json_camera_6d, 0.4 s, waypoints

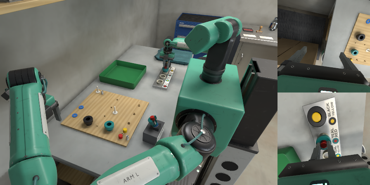R 225 -219 1433, -1 80 60, 91 25 -32, 21. L -334 132 626, -3 80 60, 35 -55 75, 110. Camera 767, 2 -80 -60
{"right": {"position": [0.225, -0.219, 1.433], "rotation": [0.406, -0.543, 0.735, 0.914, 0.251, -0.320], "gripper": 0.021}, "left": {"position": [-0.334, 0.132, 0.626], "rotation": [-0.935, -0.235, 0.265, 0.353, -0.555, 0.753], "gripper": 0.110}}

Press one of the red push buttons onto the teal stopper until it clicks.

{"right": {"position": [0.225, -0.218, 1.434], "rotation": [0.406, -0.543, 0.735, 0.914, 0.250, -0.320], "gripper": 0.046}, "left": {"position": [-0.334, 0.132, 0.626], "rotation": [-0.935, -0.235, 0.265, 0.353, -0.555, 0.753], "gripper": 0.110}}
